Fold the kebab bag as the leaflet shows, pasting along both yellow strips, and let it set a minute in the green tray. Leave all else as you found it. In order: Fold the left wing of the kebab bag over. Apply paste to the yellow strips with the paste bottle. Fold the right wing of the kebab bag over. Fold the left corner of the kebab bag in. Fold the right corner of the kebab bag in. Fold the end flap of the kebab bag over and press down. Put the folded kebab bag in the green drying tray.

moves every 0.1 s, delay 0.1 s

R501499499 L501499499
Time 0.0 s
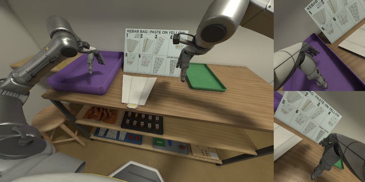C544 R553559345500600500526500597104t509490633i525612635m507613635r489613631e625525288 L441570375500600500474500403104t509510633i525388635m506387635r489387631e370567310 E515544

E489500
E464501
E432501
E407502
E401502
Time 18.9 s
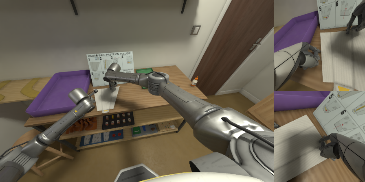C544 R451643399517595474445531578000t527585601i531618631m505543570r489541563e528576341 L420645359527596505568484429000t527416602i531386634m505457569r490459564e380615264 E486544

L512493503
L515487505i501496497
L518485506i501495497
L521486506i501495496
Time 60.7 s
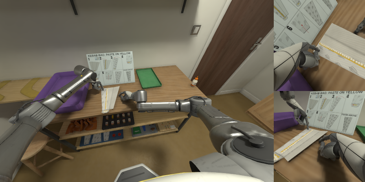C544 R469652372448585491471492595000t527586602i531618631m506543574r489540564e587606324 L414643391491595469476467409000t527416602i530381631m505457569r490459564e392588298 E486544

R490500500 L500506498i501501500
R489497499
R487491499m500500497
R484485499
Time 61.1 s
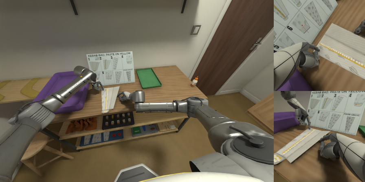C544 R465651371448585491471492595000t527586602i531618631m505543573r489540564e583606325 L414643392492595470475469408000t527416602i531381631m505457569r490459564e392588298 E486544

R481480498e484491512 Li500501501
R477481499500499496500m501500498e478483518
R472485500499496490500e466472526
R472492501498493483500 Li501501500
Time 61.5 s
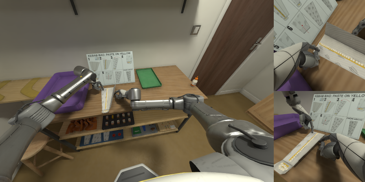C544 R457644371451586490470494595000t527586602i531618631m506543571r489540564e574600332 L414643392492595470475469408000t527416602i531381631m505457569r490459564e392588298 E486544

R477500502496490478500m500500498
R486503504495489477500 Li501502500
R496500505496490481500
R504497504497491484500 Li500502501
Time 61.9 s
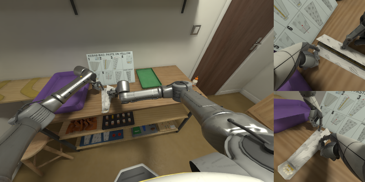C544 R450645372482596479456511589000t527586602i531619631m506544570r489540564e559583342 L414643392492595470475469408000t527416602i532381630m505457569r490459564e392588298 E486544

R507495504497491486500 Li500503501
R508493503496490483500
R510491502495489479500 Li500503502
R508492500496491481500e470470505 Li500504502
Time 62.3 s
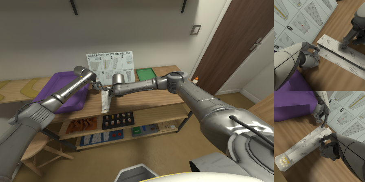C544 R454643373504596474449525583000t527586602i531619631m506544570r489540564e550572345 L414643391492595470475469408000t527416602i531381630m505457569r490459564e392588298 E486544

Re482484502 Li500503502
R502499499499499496500
R502502499
R501504499500500500500 Li499502501
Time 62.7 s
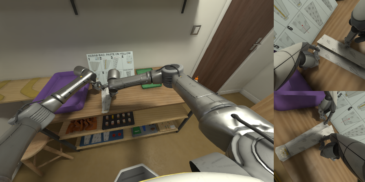C544 R456642373519594472449534579000t527586602i531619631m506544570r489540564e545567346 L414643392492595470475469408000t527416602i532381632m505457569r490459564e392588298 E486544

R501508499 Li499503501
R502509498 L499503498i499502500
R503512497 L500498499
R504513497i499500501 L501493501
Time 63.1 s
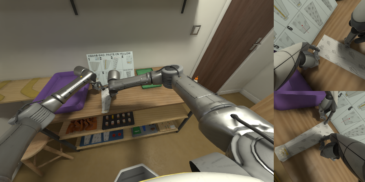C544 R456643373517595474448531579000t527586602i531619631m506544570r489540564e547569346 L414643392492595469475468409000t527416602i531382631m505457569r490459564e393588299 E486544

L501489501
L502493503502502497500i500499500
L504502507508505490500
Ri500501500 L507511511512508484500
